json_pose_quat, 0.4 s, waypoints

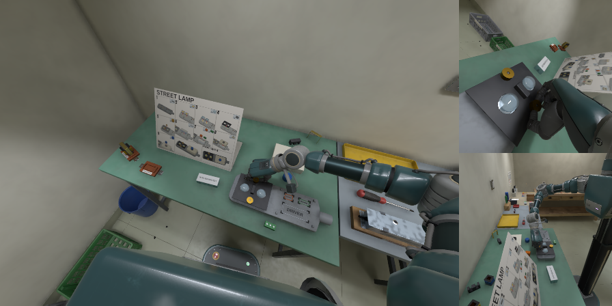R 426 -42 893, 5 2 -100, -10 99 2, 9, tips 17 30 107, 19 64 109, 7 45 69, -10 42 61, -22 41 56. Base. Camera 124 11 1510, 56 12 -82, 20 -98 0
{"arm": {"position": [0.426, -0.042, 0.893], "rotation": [0.025, -0.050, 0.998, 0.010], "gripper": 0.009, "thumb": [0.017, 0.030, 0.107], "index": [0.019, 0.064, 0.109], "middle": [0.007, 0.045, 0.069], "ring": [-0.010, 0.042, 0.061], "little": [-0.022, 0.041, 0.056]}, "base": [0.000, 0.000, 0.000]}

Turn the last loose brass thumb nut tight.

{"arm": {"position": [0.425, -0.042, 0.893], "rotation": [0.018, -0.050, 0.999, 0.010], "gripper": 0.015, "thumb": [0.016, 0.027, 0.107], "index": [0.019, 0.069, 0.108], "little": [-0.021, 0.041, 0.055]}, "base": [0.000, 0.000, -0.001]}
